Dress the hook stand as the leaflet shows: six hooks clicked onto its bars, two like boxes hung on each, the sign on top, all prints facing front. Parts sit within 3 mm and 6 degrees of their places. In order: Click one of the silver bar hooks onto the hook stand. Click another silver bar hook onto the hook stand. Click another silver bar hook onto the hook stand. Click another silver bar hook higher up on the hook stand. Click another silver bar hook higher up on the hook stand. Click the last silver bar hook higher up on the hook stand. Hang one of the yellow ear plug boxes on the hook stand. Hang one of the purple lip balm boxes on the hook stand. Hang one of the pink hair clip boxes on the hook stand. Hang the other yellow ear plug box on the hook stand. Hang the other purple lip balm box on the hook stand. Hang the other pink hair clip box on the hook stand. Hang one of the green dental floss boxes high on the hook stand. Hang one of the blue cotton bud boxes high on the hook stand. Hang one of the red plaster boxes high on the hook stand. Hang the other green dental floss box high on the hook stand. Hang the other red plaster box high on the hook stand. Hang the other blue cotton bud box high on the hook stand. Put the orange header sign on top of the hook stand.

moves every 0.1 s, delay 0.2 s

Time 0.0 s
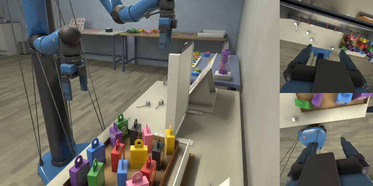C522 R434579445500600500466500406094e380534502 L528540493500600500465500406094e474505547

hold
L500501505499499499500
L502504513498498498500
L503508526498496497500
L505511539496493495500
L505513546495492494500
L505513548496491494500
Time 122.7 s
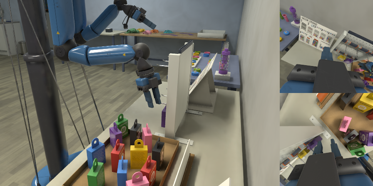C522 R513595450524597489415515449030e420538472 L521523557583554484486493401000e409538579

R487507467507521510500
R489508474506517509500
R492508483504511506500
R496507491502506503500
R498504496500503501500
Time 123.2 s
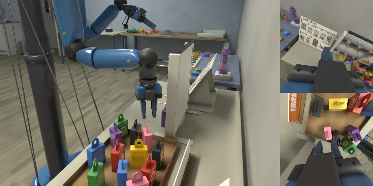C522 R506598433502600499401502486030e432538468 L521523557583554484486493401000e409538579

hold
hold
hold
hold
R499508501500497500500
R497517502500495500500
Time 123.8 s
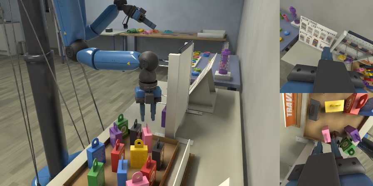C522 R505600431500600500401500490030e433538467 L521523557583554484486493401000e409538579

R497522502
R499522501500499500500
R500518500
R500512499
R500505499
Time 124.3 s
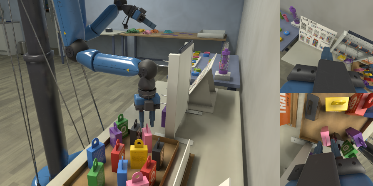C522 R504609432500600500401500485030e434538467 L521523557583554484486493401000e409538579

R500501500
hold
R500500500500500500470
hold
hold
hold
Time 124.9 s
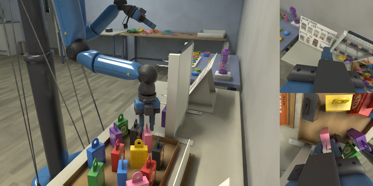C522 R504612432500600500401500485030e434537466 L521523557583554484486493401000e409538579

hold
hold
hold
hold
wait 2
R500491500
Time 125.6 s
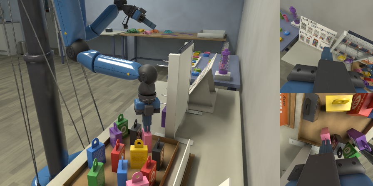C522 R505612431500600500401500485002e434537466 L521523557583554484486493401000e409538579

R501482501500499499500
R505477506499494496500
R508477513498489494500
R509483521497481493500
R507490526496475493500
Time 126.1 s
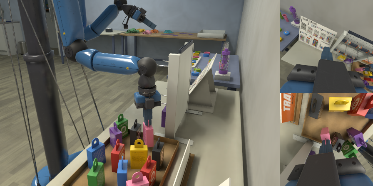C522 R506604433504600499402504479002e432538467 L521523557583554484486493401000e409538579

R504494527496473495500
R501497527496472497500
R499499527496471499500
R497501525495472501500
R496502524495472502500
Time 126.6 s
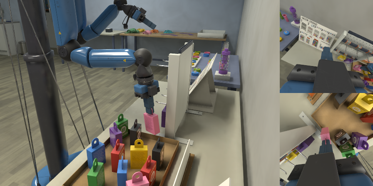C522 R509600449515599496428508431002e423538471 L521523557583554484486493401000e409538579

R496503523495472503500
R496503523496472503500
R495504523496472504500
R496504522496472504500
R497503522496472504500
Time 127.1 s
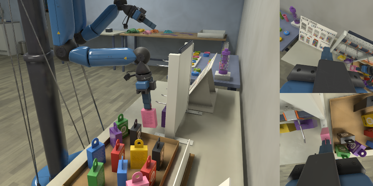C522 R507601461513599494469498405002e420538471 L521523557583554484486493401000e409538579

R498503522496472504500
R499503522497472504500
R501502522498472504500
R504501522498472504500
R506501523499473505500
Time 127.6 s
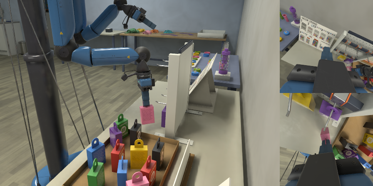C522 R506604474508599492528490405002e422538470 L521523557583554484486493401000e409538579

R508501523500473505500
R510502520503476505500
R509504517504482505500
R506507511504489503500
R503510506503495502500
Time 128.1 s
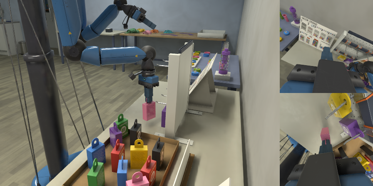C522 R510605486502600497569497427002e431538472 L521523557583554484486493401000e409538579

R501513502502498501500
R500514500
R499512499
R500509500500500500528
R500505500
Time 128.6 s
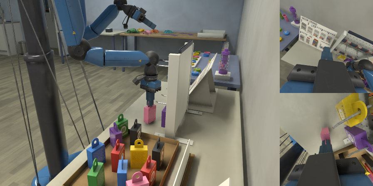C522 R511611487500600500573500431002e434538472 L521523557583554484486493401000e409538579

hold
hold
hold
R500500500
hold
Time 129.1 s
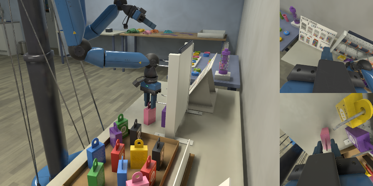C522 R511613487500600500573500431030e435538473 L521523557583554484486493401000e409538579

hold
R500490500
R500480500500501500500
R499473502500506499500
R498472503499512498540
R499479503498519496540
R500488502498525494540
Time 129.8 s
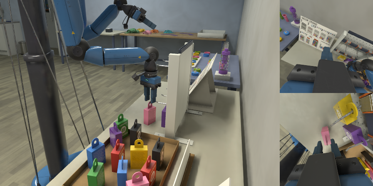C522 R511604488501600500568499427030e433538472 L521523557583554484486493401000e409538579

R500494501498528493540
R500497500498529493540
R501498500498529492527
R501498500498528491500
R500498499498527490500
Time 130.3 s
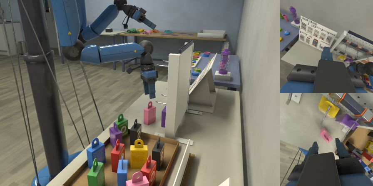C522 R511599488512599491519489402073e427538471 L521523557583554484486493401000e409538579

R500499499498527489500
R500500498499527489500
R501499498499527488500
R501500498499526486500
R500502498500525486500
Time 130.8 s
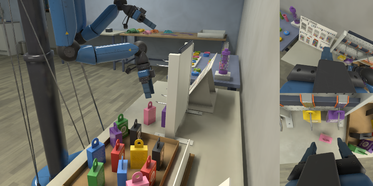C522 R511598487525594478465488407073e423538470 L521523557583554484486493401000e409538579

R500504498500521487500
R501505498500517489500
R500506499500511492500
R500506499500506495500
R500504500500503497500
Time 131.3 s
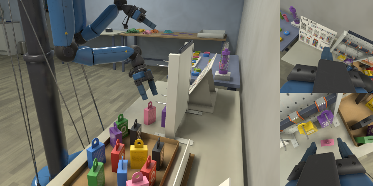C522 R512601487535587467433499426073e421538469 L521523557583554484486493401000e409538579

hold
hold
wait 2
R499512500500501501500
R499525500500502501500
R500530500
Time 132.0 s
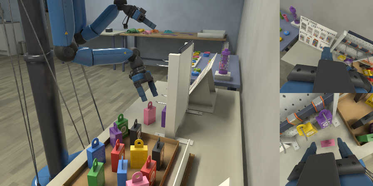C522 R512602487537586466431501428073e421538469 L521523557583554484486493401000e409538579

R500530501500501500500
R500525500
R500516500
R499508500
hold
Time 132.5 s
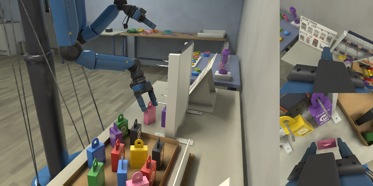C522 R512617487535587464429500429073e426538471 L521523557583554484486493401000e409538579

hold
R500499500500500500482
R500500500
hold
hold
hold
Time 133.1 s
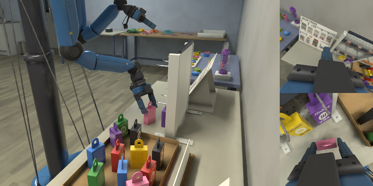C522 R511619487535587465429500429073e426538471 L521523557583554484486493401000e409538579

hold
hold
hold
R500491500
R500482501
R502476506500498500500
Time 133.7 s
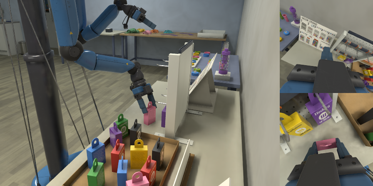C522 R512617487535587465429500429061e426538471 L521523557583554484486493401000e409538579

R504474513500495500500
R509479527500491500500
R514486541500487500500
R517491548500485500500
R517494548500485500500
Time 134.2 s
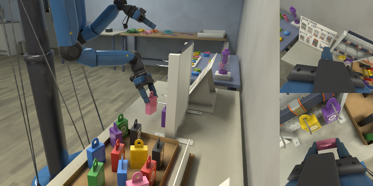C522 R515606498540587470439500421061e428538472 L521523557583554485486493401000e409538579

R518497542500486500500
R520499532501488500500
R522503516501493500500
R522506502500497500500
R518505497
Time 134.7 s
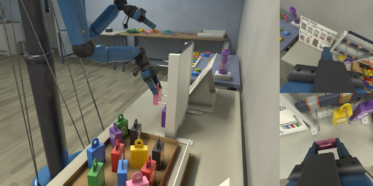C522 R525605517545587479458500409061e437537480 L521523557583554484486493401000e409538579

R512503496
R505502497
hold
hold
hold
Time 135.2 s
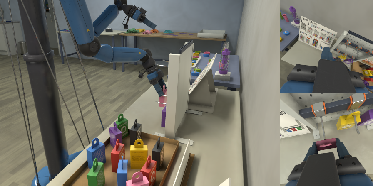C522 R532607516545587480459500409061e442536483 L521523557583554484486493401000e409538579

hold
hold
R506502498
R511504496500501500500
R515505494
R517505493
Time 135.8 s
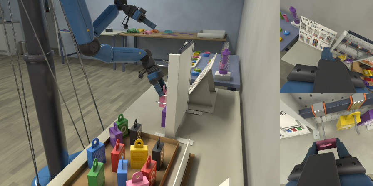C522 R534608515545587479459500409061e444535484 L521523557583554484486493401000e409538579

R520503491
R521501491
R519500492
R516501493
R511501495
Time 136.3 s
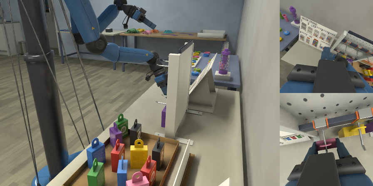C522 R543610511545587479459500409061e451533486 L521523557583554484486493401000e409538579

R506502497500500500510
hold
R500500500
R500500500
hold
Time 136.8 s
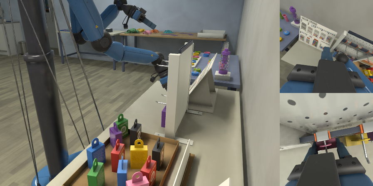C522 R548611509545587479459500409061e455531487 L521523557583554484486493401000e409538579

hold
hold
hold
R493493503
R487486505
R483481504501501498500
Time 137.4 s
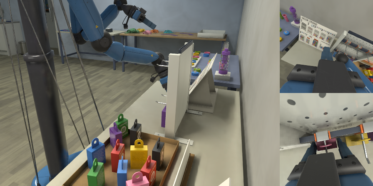C522 R548610509545587479459500409071e454532486 L521523557583554484486493401000e409538579

R483477500501502496500
R486475493501502495500
R490476487502503494500
R491481480501504494500
R491485476499504496500
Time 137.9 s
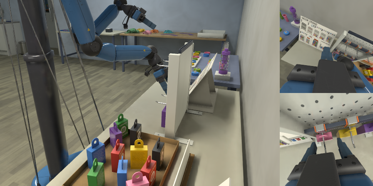C522 R540600509549585480457503410071e444535482 L521523557583554484486493401000e409538579

R490490474498505498500
R488494473497505499500
R487497471498506500500
R486499469498507500500
R484501464498509501500
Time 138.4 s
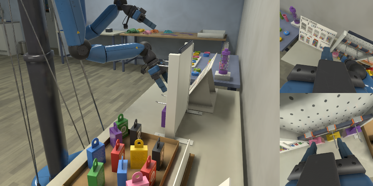C522 R535593497553581475450505413071e433538475 L521523557583554484486493401000e409538579

R482502459499511502500
R480502454499514502500
R478502451499515502500
R478503450499516502500
R478503449499517502500
